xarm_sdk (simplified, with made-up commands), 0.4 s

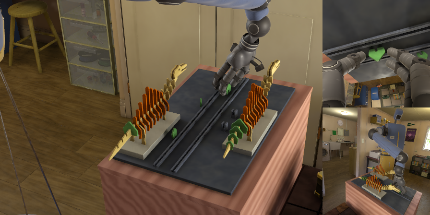R 886 -118 41, -26 28 -92, -88 -47 10, 48, tips 0 -36 177, 15 34 178, -15 35 178. Base. Camera 284 -1552 927, 20 82 -53, 96 -27 -5
arm.set_servo_cartesian([886.3, -117.7, 41.2, 173.5, 21.7, -64.5])
arm.set_gripper_position(268)
arm.move_thumb(0.0, -36.1, 176.9)
arm.move_index(15.2, 34.1, 178.5)
arm.move_middle(-15.2, 34.8, 177.9)
base.move(0.0, 0.0, 0.0)

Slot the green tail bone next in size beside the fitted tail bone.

arm.set_servo_cartesian([886.5, -117.9, 41.0, 173.5, 21.6, -64.5])
arm.set_gripper_position(92)
arm.move_thumb(0.0, -23.1, 176.9)
arm.move_index(15.2, 22.1, 178.5)
arm.move_middle(-15.2, 24.1, 178.0)
base.move(0.0, 0.1, 0.0)
